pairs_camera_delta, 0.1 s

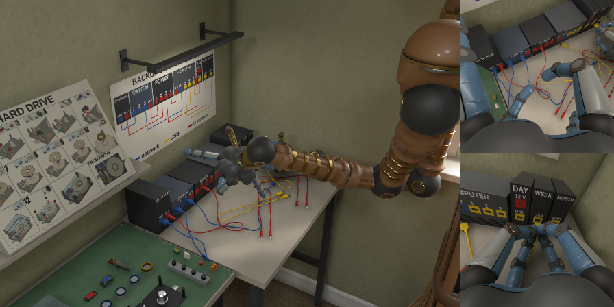R 113 3 1945, -83 -8 55, 53 17 83, 1, tips 0 -10 178, 11 1 178, 0 10 178, -9 -2 179. L -21 70 1487, -37 27 89, 37 -83 41, 30, tips 0 25 163, 146 0 157, 0 -25 163, -146 0 158. Base. Camera 1011, 0 -87 -49

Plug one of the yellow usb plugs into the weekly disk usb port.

R: position x=-2 y=-3 z=+1 rotation rx=+2.4 ry=+0.3 rz=-1.6 grip=-1 thumb thumb_x=+0 thumb_y=+13 thumb_z=-8 index index_x=-20 index_y=-1 index_z=-13 middle middle_x=+0 middle_y=-22 middle_z=-14 ring ring_x=+22 ring_y=+2 ring_z=-15 | L: grip=-1 thumb thumb_x=+0 thumb_y=-1 thumb_z=+0 index index_x=+1 index_y=+0 index_z=-1 middle middle_x=+0 middle_y=+0 middle_z=+0 ring ring_x=+1 ring_y=+0 ring_z=+1 | base forward=+0 left=+0 turn_left=+0.0
